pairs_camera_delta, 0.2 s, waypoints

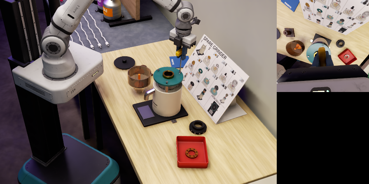R 192 -161 1799, 0 76 65, 76 42 -50, 16. Base. Camera 1343, 0 -76 -64

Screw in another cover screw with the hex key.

position x=+0 y=-1 z=+0 rotation rx=+0.0 ry=-21.0 rz=-17.7 grip=-15 | base forward=+0 left=+0 turn_left=+0.0
